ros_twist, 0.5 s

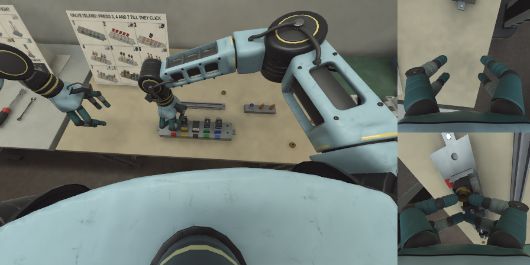R 372 60 93, -8 -13 -99, 87 -49 0, 14, tips 19 -15 108, 19 14 108, -19 6 108, -19 -6 108. L 388 322 166, 0 -22 -98, -100 2 0, 58, tips 19 37 131, 19 -37 131, -19 -36 131, -19 37 131. Base. Camera 111 -3 571, 39 -4 -92, -9 -100 0

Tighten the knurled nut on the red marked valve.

right_twist: {linear: {x: -0.013, y: 0.035, z: 0.000}, angular: {x: 0.01, y: -0.01, z: -1.85}}
right_gripper: {position: 0.000}
right_thumb: {thumb_x: 0.000, thumb_y: 0.000, thumb_z: 0.000}
right_index: {index_x: 0.000, index_y: 0.000, index_z: 0.000}
right_middle: {middle_x: 0.000, middle_y: 0.000, middle_z: 0.000}
right_ring: {ring_x: 0.000, ring_y: 0.000, ring_z: 0.000}
left_twist: {linear: {x: 0.000, y: 0.000, z: 0.000}, angular: {x: 0.00, y: 0.00, z: 0.00}}
left_gripper: {position: 0.058}
left_thumb: {thumb_x: 0.000, thumb_y: 0.000, thumb_z: 0.000}
left_index: {index_x: 0.000, index_y: 0.000, index_z: 0.000}
left_middle: {middle_x: 0.000, middle_y: 0.000, middle_z: 0.000}
left_ring: {ring_x: 0.000, ring_y: 0.000, ring_z: 0.000}
cmd_vel: {linear: {x: 0.000, y: 0.000}, angular: {z: 0.000}}
